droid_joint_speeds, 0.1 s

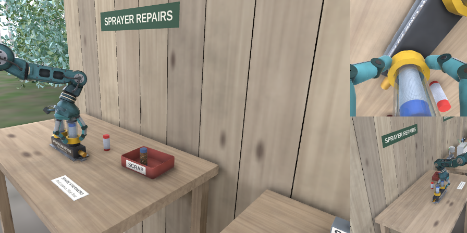R joints 25 43 35 -12 -108 -21, 496 -217 81, 12 -2 -99, 99 -9 13, 52, tips 0 -34 152, 30 17 152, -29 17 152. Torso joints 839. Base. Camera -78 -1110 452, 80 54 -27, 56 -83 2

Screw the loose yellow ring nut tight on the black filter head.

[0.16, -0.07, 0.15, 1.10, -0.06, 1.99, 0.75, 0.000, -0.014, 0.008, 0.000, 0.000, 0.000, 0.000, 0.000, 0.000, 0.000, 0.000, 0.000, 0.00]
